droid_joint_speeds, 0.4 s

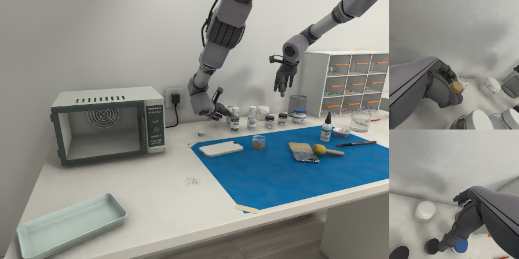R joints 57 -23 2 135 32 -131, 615 94 138, 0 0 -100, 100 0 0, 96, tips 15 -12 123, 26 105 124, 5 106 125, -16 106 122, -40 102 103. L joints 22 20 26 121 -41 -50, 536 315 48, 40 -77 -50, -89 -46 1, 31, tips 15 -23 125, 22 -69 126, 5 -70 125, -11 -40 67, -27 -38 60. Torso joints 689. Base. Camera -568 332 373, 93 12 -34, 12 -99 0

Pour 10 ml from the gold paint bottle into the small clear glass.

[0.00, 0.00, 0.00, 0.00, 0.00, 0.00, 0.00, 0.000, 0.000, 0.000, 0.000, 0.000, 0.000, 0.000, 0.000, 0.000, 0.000, 0.000, 0.000, 0.000, 0.000, 0.000, 0.00, 0.00, 0.00, 0.00, 0.00, 0.00, 0.85, 0.002, -0.024, -0.007, -0.003, 0.009, -0.003, 0.000, 0.007, -0.002, 0.000, 0.001, -0.008, 0.000, 0.000, -0.006, 0.000, 0.000, 0.000, 0.000]
